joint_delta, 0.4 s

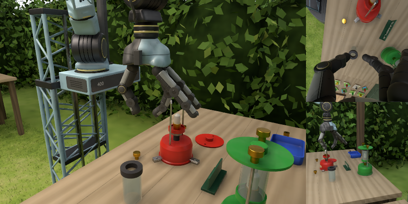R joints 59 24 39 115 -20 47 -25, 566 -256 239, 0 0 -100, 96 28 0, 34, tips 0 -32 176, 30 124 158, 0 26 177, -30 124 158. Torso joints 569. Camera 876 -686 426, -53 79 -31, 83 56 0

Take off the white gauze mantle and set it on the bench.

R437449523544538500569494t500502501i500501499m500499501r500501499
